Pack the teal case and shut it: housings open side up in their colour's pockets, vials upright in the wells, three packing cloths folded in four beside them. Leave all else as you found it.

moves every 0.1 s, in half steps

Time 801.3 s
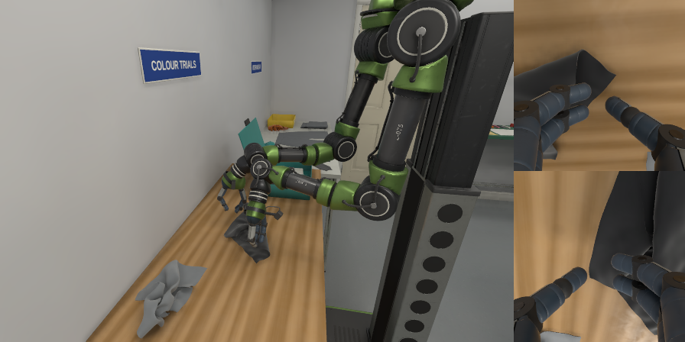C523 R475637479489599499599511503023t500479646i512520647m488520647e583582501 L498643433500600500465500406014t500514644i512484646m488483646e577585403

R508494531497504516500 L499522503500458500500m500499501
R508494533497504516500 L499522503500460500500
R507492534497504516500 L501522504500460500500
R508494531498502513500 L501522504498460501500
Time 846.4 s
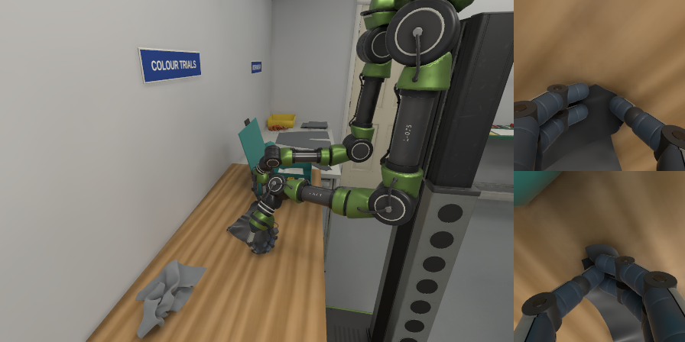C523 R503652524500600500573500432000t500496646i512505647m488506647e602585507 L503657441500600500411500454020t500519646i512482647m488482646e586585397

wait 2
Lt500499500m500501500
hold
Lm500502500
hold
Lt500502500i500498500m500501500
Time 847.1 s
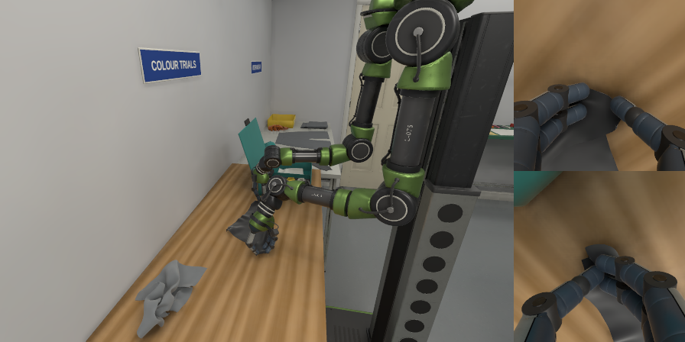C523 R503652524500600500573500432000t500496646i512505647m488506647e602585507 L503657440500600501411500454021t500519646i512482646m488481647e586585396

R502496499 L501492497t500503500i500497500m500499500
R502494499500498500500 L501480496
R501490496500496500500 L500462494m500498500
R500484494500494500500 L501446491497502499500
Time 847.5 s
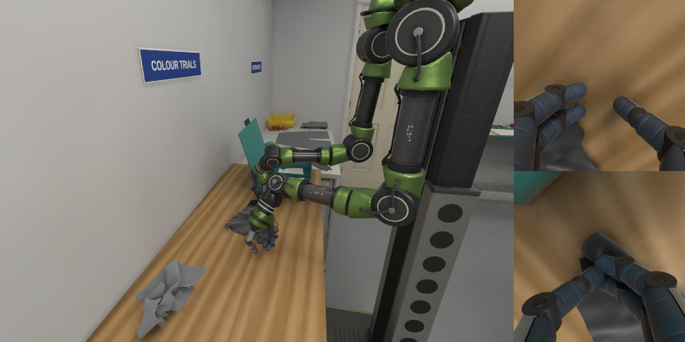C523 R503651524500600500574500433000t500496646i512505647m488506647e602585507 L502653439500600500411500454025t500522646i512479647m488480647e587585396

R500478487500492500500 L503442489503502501500
R499474484500490500500 L501446483508502506500
R497466476500490500500 L498454475513502508500
R492460469500490500500 L496458468516502512500
